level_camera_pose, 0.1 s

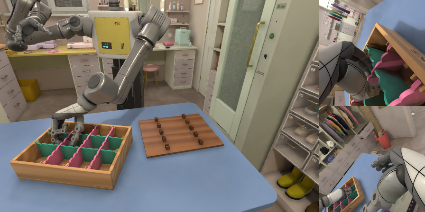R -548 109 819, 67 42 -61, -72 20 -66, 104, tips 9 -10 133, 25 112 135, 7 113 135, -11 113 131. L -314 400 456, -13 88 -45, 99 7 -16, 28, tips 15 -29 134, 25 -75 135, 7 -71 135, -11 -45 65. Base. Camera 454, 1 49 87, 100 -1 0
R363527455567542439428520434104t500500500i500500500m500500500r500500500 L422600364487588455599507484028t500500500i500500500m500500500r500500500 B500500500

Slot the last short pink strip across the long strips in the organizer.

L422600364487588455599507484030t499501500i501501500m500499500r500501505
